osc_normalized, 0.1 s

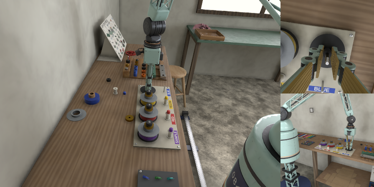R 387 -644 44, 0 0 -100, 0 -100 0, 19. Base. Camera 435 312 610, 0 -84 -55, -100 -4 6

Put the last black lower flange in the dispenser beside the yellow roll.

[0.000, 0.000, 0.000, 0.000, 0.000, 0.000, 0.61, 0.000, 0.000, 0.000]
